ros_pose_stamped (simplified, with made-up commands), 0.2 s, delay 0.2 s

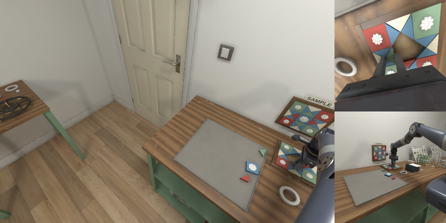R 713 -75 40, -1 -1 -100, 100 3 -1, 27. Base. Camera 5 206 771, 55 46 -70, 65 -76 0
pose: {position: {x: 0.7125, y: -0.0745, z: 0.0400}, orientation: {x: -0.696, y: -0.718, z: 0.007, w: 0.000}}
gripper: {position: 0.0272}
base: {forward: 0.0000, left: 0.0000, turn_left: 0.000}

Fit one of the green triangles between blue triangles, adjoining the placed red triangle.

pose: {position: {x: 0.7104, y: -0.0761, z: 0.0326}, orientation: {x: -0.696, y: -0.718, z: 0.007, w: 0.000}}
gripper: {position: 0.0223}
